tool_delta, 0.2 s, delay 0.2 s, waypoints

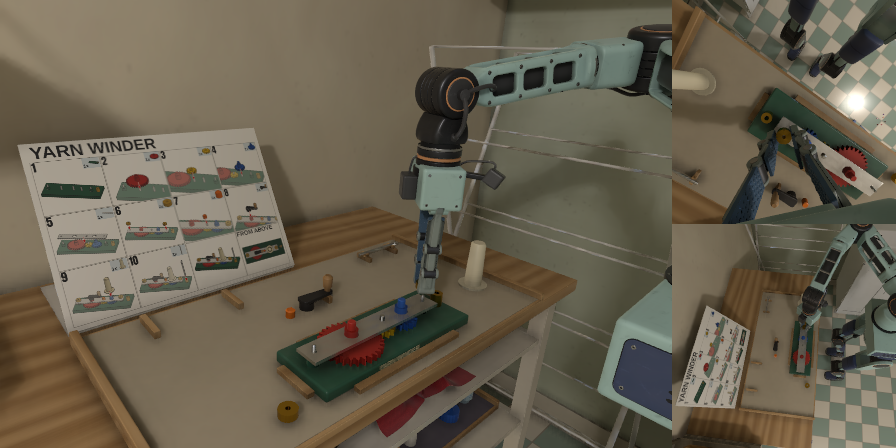R 155 321 670, 0 100 0, 2 0 -100, 23. Base. Camera 416, 2 34 94, 100 -4 0

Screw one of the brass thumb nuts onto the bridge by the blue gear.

R501500502500500500491 B500500500
